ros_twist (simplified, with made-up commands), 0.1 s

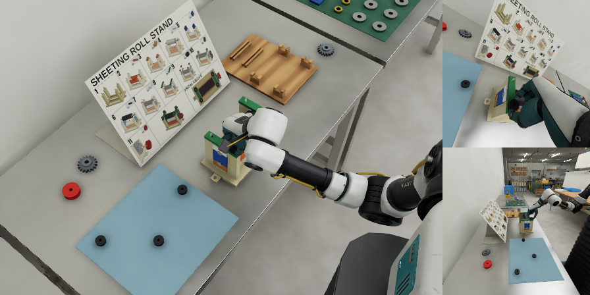R 449 -379 149, 1 1 -100, 76 -65 0, 10, tips 16 31 124, 16 66 125, 7 45 63, -10 42 56, -22 42 51. Base. Camera 246 351 1233, 18 -54 -82, -95 -31 0

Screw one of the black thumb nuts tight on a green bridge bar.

twist: {linear: {x: 0.006, y: 0.003, z: 0.007}, angular: {x: 0.01, y: 0.01, z: -2.06}}
gripper: {position: 0.000}
thumb: {thumb_x: -0.008, thumb_y: -0.103, thumb_z: 0.031}
index: {index_x: 0.001, index_y: 0.096, index_z: 0.029}
middle: {middle_x: 0.000, middle_y: 0.000, middle_z: 0.000}
ring: {ring_x: 0.000, ring_y: 0.000, ring_z: 0.000}
little: {little_x: 0.000, little_y: 0.000, little_z: 0.000}
cmd_vel: {linear: {x: 0.000, y: 0.000}, angular: {z: 0.00}}
